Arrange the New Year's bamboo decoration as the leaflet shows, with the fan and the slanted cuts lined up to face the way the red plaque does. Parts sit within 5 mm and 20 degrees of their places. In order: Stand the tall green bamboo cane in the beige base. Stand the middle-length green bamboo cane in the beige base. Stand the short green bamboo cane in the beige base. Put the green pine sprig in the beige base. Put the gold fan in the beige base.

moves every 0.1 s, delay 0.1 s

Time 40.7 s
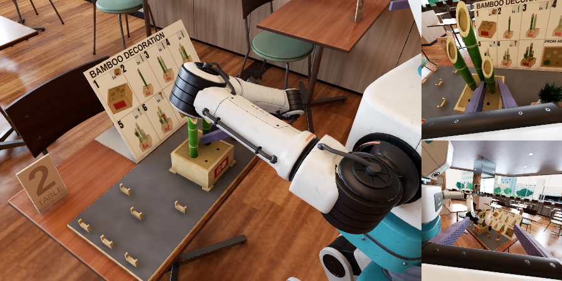C542 R631595481402507480480502598128e708636435 L497665437423559524531501595035e496589381

hold
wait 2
L509499497
L519497495
L530495496
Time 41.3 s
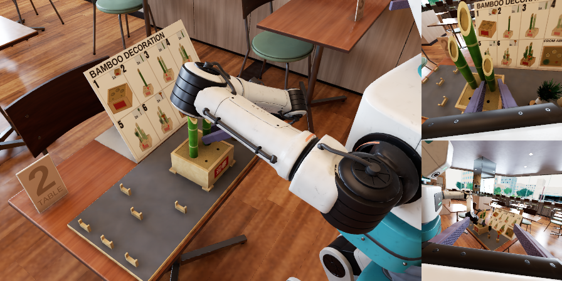C542 R630595480402507480480502598128e708636435 L500664437423559525531500595035e496589382

L536494500500501500495e520497519
L541494509500502499500e531489525
L542495520500503499500e537485526
L539500528500504499500
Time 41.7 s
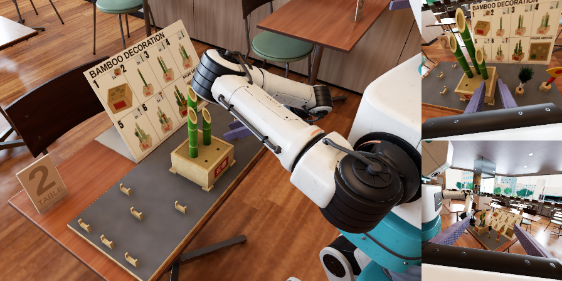C542 R631595480402507480480502598128e708635435 L516662439424560526533500594035e505587390

L533504532500505499500
L523510531500505498500
L514515527500504498500
L506516519500503499500
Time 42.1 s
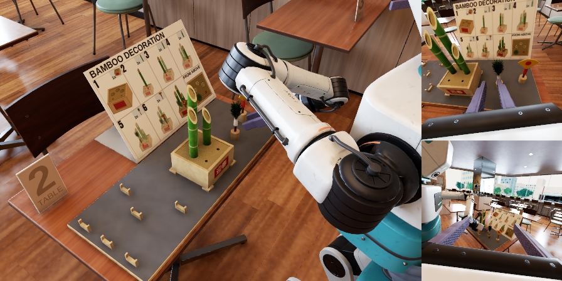C542 R631595481402507480480502598128e708636435 L528665452427561530538500592030e518588399

L500513511
L498509505
L499505502
L500502501500501500500
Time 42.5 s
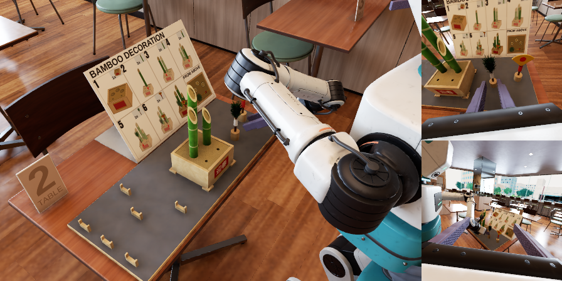C542 R631595480402507480480502598128e708636435 L529670456428561531540500592030e521592400

L500501501
hold
hold
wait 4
L493502504
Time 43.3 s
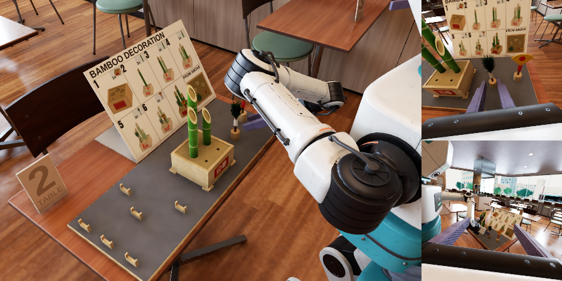C542 R631595481402507480480502598128e708636435 L529670457428562532541500591030e521593400

L486505507
L483506508500501499500
L484504508
L486501507
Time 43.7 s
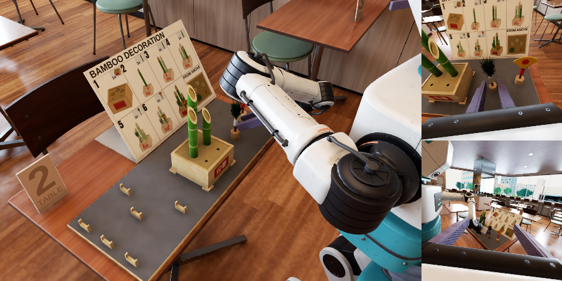C542 R631595481402507480480502598128e708636435 L523672459429562532541500591030e519593399

L490500505
L495500503
L498500501
hold
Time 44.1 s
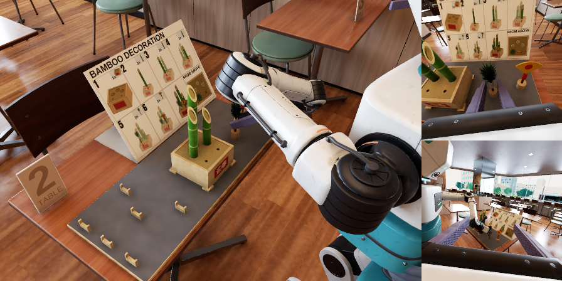C542 R631595480402507480480502598128e708636435 L519672461429562533541500591030e517593398

L500500500500500500470
hold
hold
hold
hold
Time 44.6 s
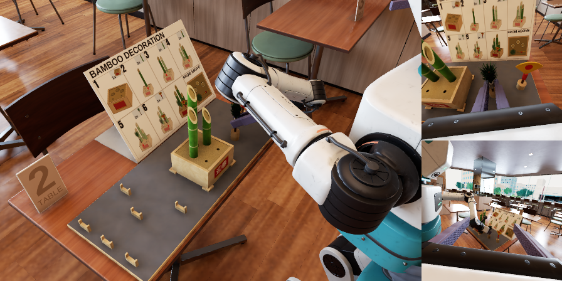C542 R631595481402507480480502598128e708636435 L519672461429562533541500591012e517593398

hold
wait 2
L500491500
L500481500
L500475500
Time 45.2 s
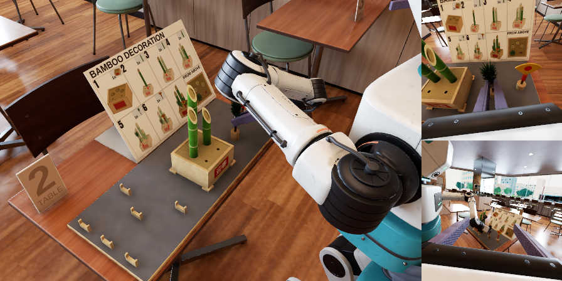C542 R631595481402507480480502598128e708636435 L519670461429562533542500591011e517592398

L501473498e498482497
L504471491e498479496
L507472481
L504476468
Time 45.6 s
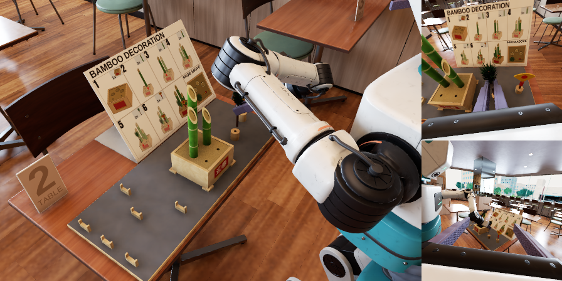C542 R631595481402507480480502598128e708636435 L521657459429562533542500591011e515584396

L497480458
L488486453e482477480
L482491453e483473477
L478496454e478481474
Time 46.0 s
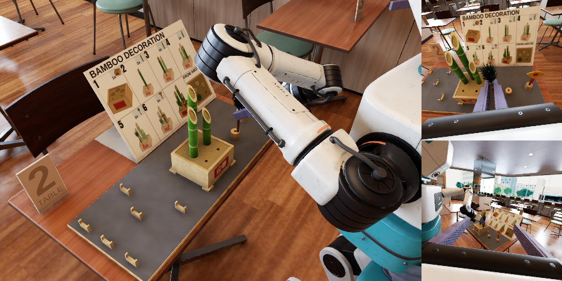C542 R631595480402507480480502598128e708636435 L519650441429562534542499591011e508575389

L475499456e477490473
L476501461
L479503468
L484504477
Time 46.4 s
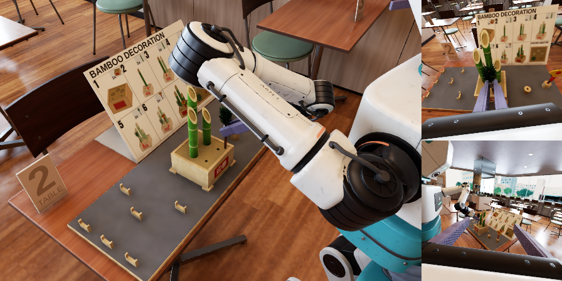C542 R631595480402507480480502598128e708636435 L509649423429562533542499591011e498569377

L489504485
L494502491
L497501495
L498500498
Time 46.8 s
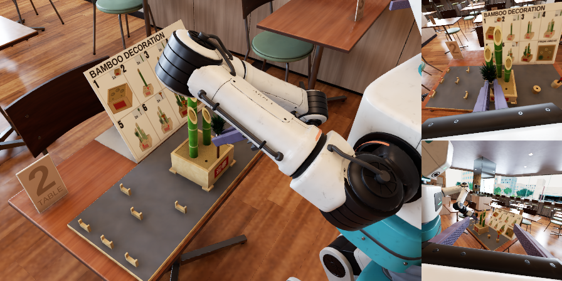C542 R631595481402507480480502598128e708636435 L505650416429562533542500591011e493569371

hold
hold
L500500500
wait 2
L492501503
L485502506
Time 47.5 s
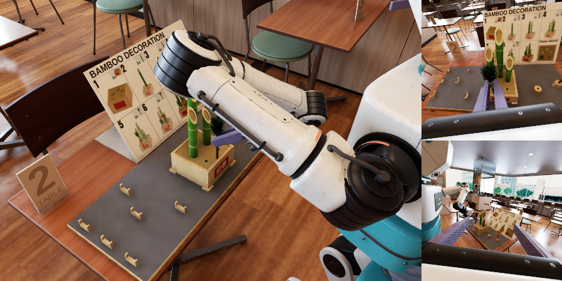C542 R631595480402507480480502598128e708636435 L504650416429562533541500591011e493569370

L483504506
L486506505e496500493
L492507503
L497508502
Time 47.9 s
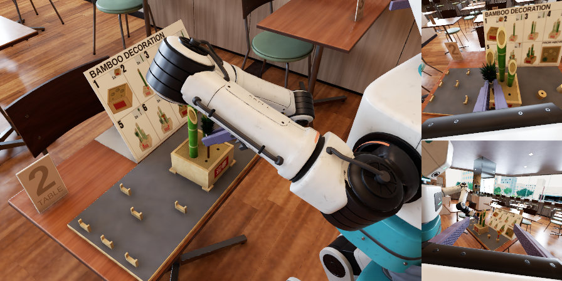C542 R631595480402507480480502598128e708636435 L498652418429562532541500591011e490570366

L499508500
L500507500
L500507500
L500507500
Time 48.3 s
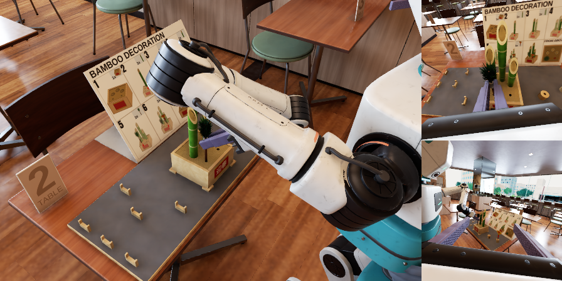C542 R631595480402507480480502598128e708636435 L497655419429562533541500591011e490572367

hold
L500501500
hold
hold
L500508500
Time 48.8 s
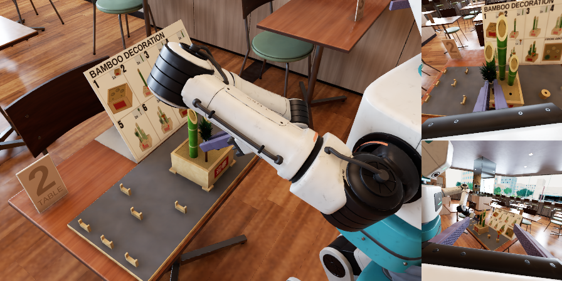C542 R631595480402507480480502598128e708636435 L497657419429562533541500591011e490573368

L500517500
L500521500
L500519500e503511509
L500515500
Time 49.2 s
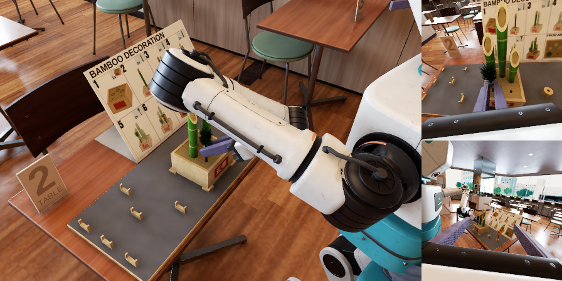C542 R631595481402507480480502598128e708636435 L497663419429562532541500591011e490577371

L500510500500500500514
L500505500500500500513
hold
hold
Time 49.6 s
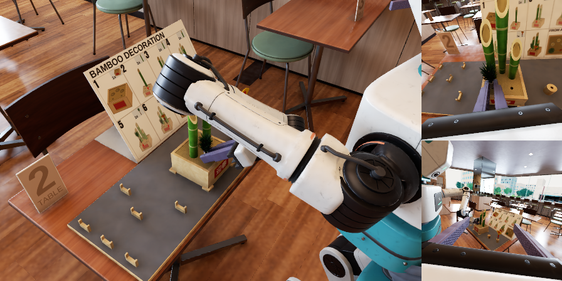C542 R631595480402507480480502598128e708636435 L497668419428562532541500591011e491580373

hold
hold
hold
hold
